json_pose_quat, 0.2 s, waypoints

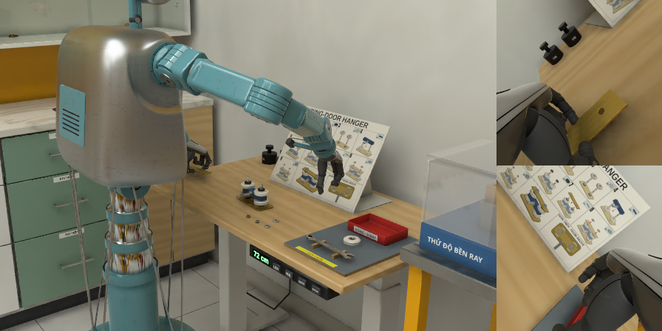R 450 -412 136, 0 0 -100, 97 24 0, 51, tips 18 7 122, 17 93 125, 5 52 107. L 406 231 18, 0 -1 -100, -100 1 0, 17, tips 17 -24 107, 17 -68 108, 6 -45 63. Base. Camera -779 -1623 749, 58 76 -31, 79 -61 0
{"right": {"position": [0.450, -0.412, 0.136], "rotation": [0.002, -0.615, -0.789, -0.002], "gripper": 0.051, "thumb": [0.018, 0.007, 0.122], "index": [0.017, 0.093, 0.125], "middle": [0.005, 0.052, 0.107]}, "left": {"position": [0.406, 0.231, 0.018], "rotation": [0.003, 0.702, -0.712, 0.002], "gripper": 0.017, "thumb": [0.017, -0.024, 0.107], "index": [0.017, -0.068, 0.108], "middle": [0.006, -0.045, 0.063]}, "base": [0.000, 0.000, 0.000]}

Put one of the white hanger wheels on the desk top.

{"right": {"gripper": 0.096, "thumb": [0.017, -0.012, 0.123], "index": [0.021, 0.105, 0.124], "middle": [0.004, 0.101, 0.125]}, "left": {"gripper": 0.002, "thumb": [0.018, -0.030, 0.104], "index": [0.019, -0.059, 0.104], "middle": [0.006, -0.044, 0.064]}}
